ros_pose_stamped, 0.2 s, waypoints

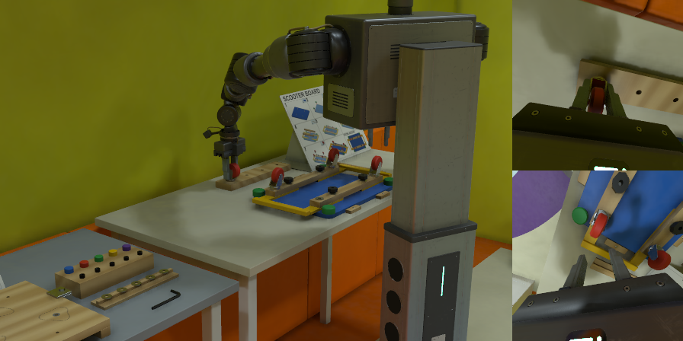R 461 -260 143, 0 0 -100, 41 91 0, 41. L 655 203 43, 0 0 -100, 40 -92 0, 28. Base. Camera -1467 1195 727, 86 -44 -28, -46 -89 0
right_pose: {position: {x: 0.4611, y: -0.2596, z: 0.1428}, orientation: {x: 0.212, y: 0.977, z: -0.001, w: 0.002}}
right_gripper: {position: 0.0415}
left_pose: {position: {x: 0.6549, y: 0.2033, z: 0.0430}, orientation: {x: 0.979, y: 0.204, z: -0.001, w: 0.002}}
left_gripper: {position: 0.0276}
base: {forward: 0.0000, left: 0.0000, turn_left: 0.000}

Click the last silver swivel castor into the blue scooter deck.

right_pose: {position: {x: 0.4610, y: -0.2596, z: 0.1429}, orientation: {x: 0.212, y: 0.977, z: -0.001, w: 0.002}}
left_pose: {position: {x: 0.6523, y: 0.2031, z: 0.0698}, orientation: {x: 0.977, y: 0.215, z: -0.001, w: 0.002}}
left_gripper: {position: 0.0178}
